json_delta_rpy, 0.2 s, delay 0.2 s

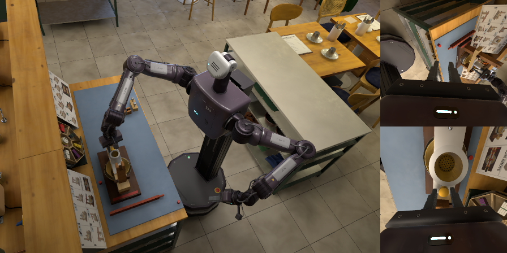R 569 -201 198, 0 0 -100, 100 -8 0, 32. L 311 350 210, 42 -58 -69, 64 -35 68, 23. Base. Camera 866 582 1490, -46 -41 -79, -77 62 13

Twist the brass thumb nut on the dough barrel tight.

{"right": {"position": {"x": 0.3, "y": -0.2, "z": 0.0}, "rotation": {"roll": -0.1, "pitch": 0.0, "yaw": 12.8}, "grip": 0.14}}
